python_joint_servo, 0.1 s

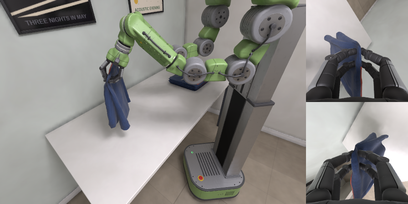R joints -11 19 53 66 127 128 -38, 679 -108 425, 57 0 -82, -82 1 -57, 2, tips 17 -11 145, 18 8 143, -18 8 144, -18 -11 145. L joints -12 15 62 57 131 123 -35, 680 104 425, 57 0 -82, 82 -1 57, 2, tips 19 12 145, 18 -7 142, -18 -8 143, -18 11 145. Torso joints 824. Base. Camera 486 722 694, 0 -82 -57, -100 6 -8
right.servo_j([-0.196, 0.332, 0.920, 1.144, 2.224, 2.241, -0.661])
right.gripper.move(0.002)
right.move_thumb(0.017, -0.011, 0.145)
right.move_index(0.018, 0.008, 0.143)
right.move_middle(-0.018, 0.008, 0.144)
right.move_ring(-0.018, -0.011, 0.145)
left.servo_j([-0.201, 0.267, 1.086, 0.986, 2.280, 2.153, -0.607])
left.gripper.move(0.002)
left.move_thumb(0.019, 0.012, 0.145)
left.move_index(0.018, -0.007, 0.142)
left.move_middle(-0.018, -0.008, 0.143)
left.move_ring(-0.018, 0.011, 0.145)
torso.move(0.824)
base.move(0.000, 0.000, 0.000)

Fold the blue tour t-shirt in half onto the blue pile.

right.servo_j([-0.195, 0.330, 0.923, 1.145, 2.222, 2.244, -0.660])
right.gripper.move(0.000)
right.move_thumb(0.018, 0.020, 0.125)
right.move_index(0.018, -0.031, 0.114)
right.move_middle(-0.018, -0.031, 0.113)
right.move_ring(-0.018, 0.032, 0.113)
left.servo_j([-0.202, 0.266, 1.088, 0.987, 2.279, 2.155, -0.608])
left.gripper.move(0.000)
left.move_thumb(0.019, -0.019, 0.126)
left.move_index(0.018, 0.031, 0.114)
left.move_middle(-0.018, 0.031, 0.113)
left.move_ring(-0.018, -0.032, 0.112)
